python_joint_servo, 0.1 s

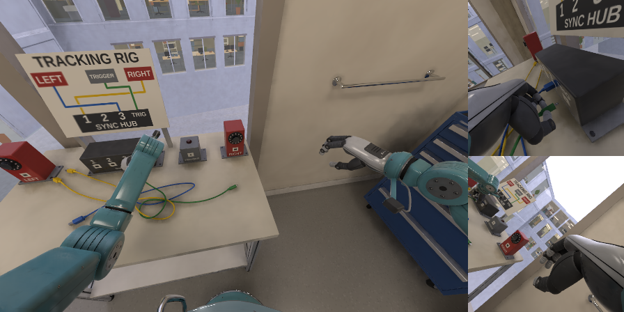R joints -3 56 9 126 69 -37 -15, 468 -283 217, 52 24 -82, 65 51 56, 29, tips 15 25 124, 24 69 125, 6 69 125. L joints 36 13 -14 77 -23 -100 108, 559 377 43, 32 6 -95, 18 -98 0, 0, tips 19 -39 105, 18 -59 107, 6 -45 62. Torso joints 364. Base. Head 0 46. Camera 130 0 571, 69 0 -72, 0 -100 0
right.servo_j([-0.058, 0.976, 0.149, 2.204, 1.213, -0.647, -0.253])
right.gripper.move(0.029)
right.move_thumb(0.015, 0.025, 0.124)
right.move_index(0.024, 0.069, 0.125)
right.move_middle(0.006, 0.069, 0.125)
left.servo_j([0.633, 0.229, -0.241, 1.346, -0.395, -1.744, 1.882])
left.gripper.move(0.000)
left.move_thumb(0.019, -0.039, 0.105)
left.move_index(0.018, -0.059, 0.107)
left.move_middle(0.006, -0.045, 0.062)
torso.move(0.364)
base.move(0.000, 0.000, 0.000)
head.move(0.001, 0.802)

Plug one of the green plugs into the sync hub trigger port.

right.servo_j([-0.059, 0.976, 0.150, 2.204, 1.214, -0.646, -0.254])
right.gripper.move(0.028)
right.move_index(0.024, 0.068, 0.125)
left.servo_j([0.676, 0.220, -0.240, 1.287, -0.387, -1.765, 1.854])
left.move_thumb(0.020, -0.058, 0.092)
left.move_index(0.022, -0.040, 0.096)
left.move_middle(0.006, -0.044, 0.063)
